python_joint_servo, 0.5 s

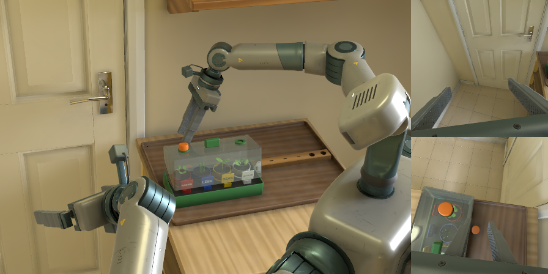R joints 97 49 -102 79 -72 64 -28, 739 -327 145, 20 32 -92, 81 -59 -3, 38. L joints 17 104 19 144 84 -59 -130, 486 344 440, 82 -18 -54, -25 -97 -6, 128. Torso joints 717. Base. Camera -251 1006 1248, 47 -69 -56, -81 -59 5
right.servo_j([1.687, 0.858, -1.787, 1.375, -1.264, 1.120, -0.487])
right.gripper.move(0.038)
left.servo_j([0.297, 1.810, 0.325, 2.507, 1.463, -1.035, -2.276])
left.gripper.move(0.128)
torso.move(0.717)
base.move(0.000, 0.000, 0.000)

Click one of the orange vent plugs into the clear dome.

right.servo_j([1.689, 0.864, -1.796, 1.402, -1.292, 1.101, -0.465])
left.servo_j([0.305, 1.804, 0.324, 2.509, 1.464, -1.041, -2.277])
torso.move(0.718)
base.move(0.000, 0.000, 0.001)
